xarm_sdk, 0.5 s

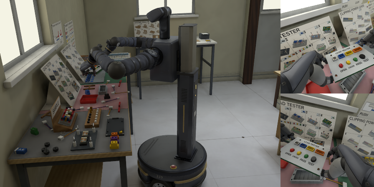R 513 127 156, -10 41 -91, 97 23 0, 30, tips 14 16 125, 15 78 125, 6 43 75, -10 40 66, -22 39 60. L 475 297 156, 8 -41 -91, -98 -21 0, 30, tips 15 -16 124, 15 -78 126, 6 -44 74, -10 -40 66, -22 -39 60. Base. Camera -604 1726 659, 42 -84 -35, -90 -43 -4
right.set_servo_cartesian([512.8, 127.2, 155.9, -179.7, -24.7, 103.0])
right.set_gripper_position(263)
right.move_thumb(14.5, 15.9, 124.8)
right.move_index(14.5, 77.6, 125.3)
right.move_middle(6.3, 43.4, 74.7)
right.move_ring(-9.7, 40.1, 66.1)
right.move_little(-21.5, 39.1, 60.0)
left.set_servo_cartesian([474.9, 296.6, 155.6, 179.7, -25.0, -78.0])
left.set_gripper_position(262)
left.move_thumb(15.0, -16.0, 124.3)
left.move_index(14.8, -77.5, 126.1)
left.move_middle(6.2, -43.6, 74.2)
left.move_ring(-9.7, -40.0, 66.5)
left.move_little(-21.6, -39.1, 60.0)
base.move(0.0, 0.0, 0.0)

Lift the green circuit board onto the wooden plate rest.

right.set_servo_cartesian([511.7, 128.5, 157.0, -179.8, -24.9, 103.2])
right.set_gripper_position(264)
right.move_thumb(16.6, 15.8, 125.0)
right.move_index(16.5, 77.6, 125.3)
right.move_middle(6.0, 43.3, 74.4)
right.move_ring(-9.8, 40.1, 65.4)
right.move_little(-21.2, 38.4, 59.6)
left.set_servo_cartesian([475.0, 294.3, 156.9, 179.9, -25.1, -78.3])
left.set_gripper_position(263)
left.move_thumb(17.1, -15.8, 124.4)
left.move_index(15.8, -77.5, 125.1)
left.move_middle(6.2, -43.7, 74.6)
left.move_ring(-9.7, -40.0, 66.6)
left.move_little(-21.5, -39.1, 60.1)
base.move(0.3, 0.0, 0.7)
